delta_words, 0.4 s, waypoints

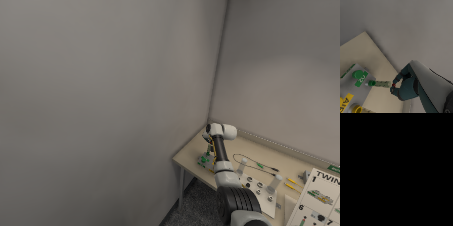R 258 559 611, 33 89 32, -70 0 71, 2, tips 15 33 125, 16 56 126, 6 43 69, -10 41 61, -21 40 55. Base. Camera 719, 0 49 87, 100 0 0

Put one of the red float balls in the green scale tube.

R right 1 down 1 away 1 tipaway 0 close 2t500506498i501494498m500500500r500500500l500500500 B500500500
